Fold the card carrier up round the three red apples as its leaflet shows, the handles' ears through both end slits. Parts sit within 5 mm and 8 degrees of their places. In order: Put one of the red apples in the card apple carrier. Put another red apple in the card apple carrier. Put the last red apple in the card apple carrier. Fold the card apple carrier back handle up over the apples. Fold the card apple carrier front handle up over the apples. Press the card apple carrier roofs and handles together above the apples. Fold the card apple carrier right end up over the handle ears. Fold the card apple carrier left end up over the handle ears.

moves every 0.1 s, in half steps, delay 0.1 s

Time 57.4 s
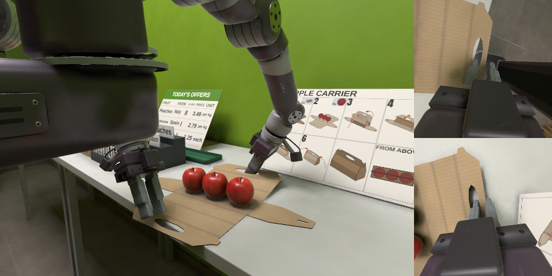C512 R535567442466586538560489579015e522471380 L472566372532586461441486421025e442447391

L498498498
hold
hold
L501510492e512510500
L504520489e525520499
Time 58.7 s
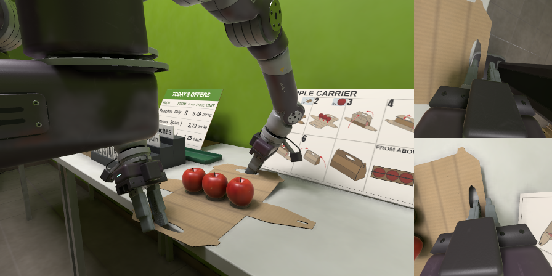C512 R535567441466586538560489579015e522470380 L473571368532586461441486421025e446452388

L496512489e513512496
R496498497 L501512492e518514499
L505510495
L504506499
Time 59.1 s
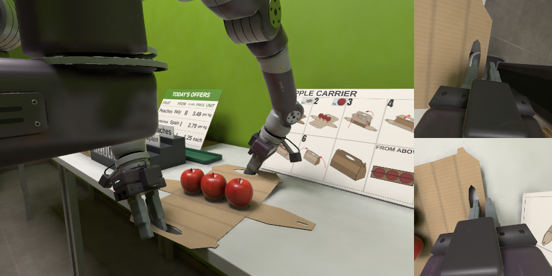C512 R534567440466586538560489579015e522469380 L473573366532586461441486421025e448454388

hold
hold
L500500500498500500497
hold
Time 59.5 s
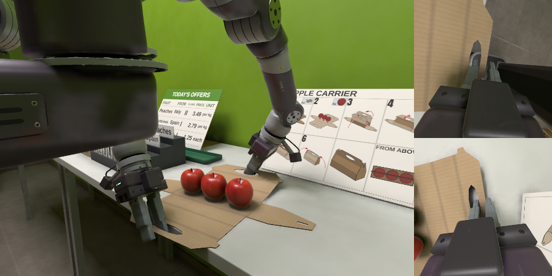C512 R534567440466586538560489579015e522470380 L474574366532586461441486421024e449455388

L500500498500500500497
hold
L498500498500500500497
hold
